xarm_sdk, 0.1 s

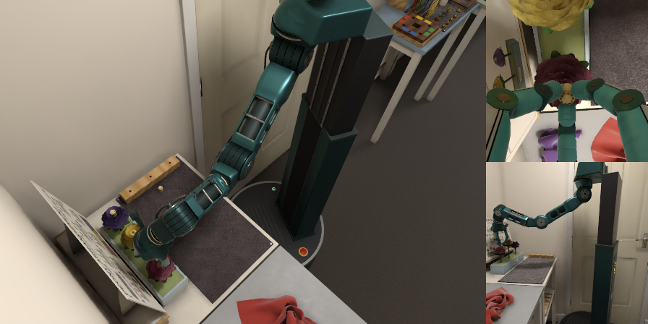R 576 315 213, 3 -8 -100, -99 16 -4, 12, tips 0 -14 152, 12 7 152, -13 7 152. Base. Camera 535 765 1249, -23 -53 -81, -94 34 5
arm.set_servo_cartesian([575.5, 314.9, 213.2, -177.7, -4.0, -99.2])
arm.set_gripper_position(70)
arm.move_thumb(0.0, -14.4, 152.0)
arm.move_index(12.2, 7.1, 152.5)
arm.move_middle(-12.6, 7.3, 152.5)
base.move(0.0, 0.0, 0.0)

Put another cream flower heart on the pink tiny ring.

arm.set_servo_cartesian([579.5, 325.7, 210.1, -177.4, -3.4, -99.1])
arm.set_gripper_position(0)
arm.move_thumb(0.0, -7.0, 148.6)
arm.move_index(0.3, 0.7, 145.9)
arm.move_middle(-1.3, 0.7, 146.2)
